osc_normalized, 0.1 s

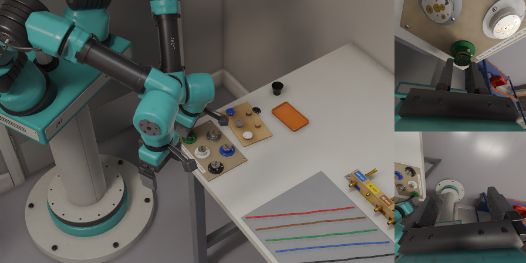R 675 -320 257, 0 0 -100, 0 -100 0, 94. L 539 -23 43, -26 -4 -97, 12 -99 1, 27. Camera 1308 -1092 1499, -37 55 -75, 85 53 -3

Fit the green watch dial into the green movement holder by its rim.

[0.000, 0.000, 0.000, 0.000, 0.000, 0.000, -1.00, -0.002, -0.001, -0.005, 0.000, 0.000, 0.000, 0.58]
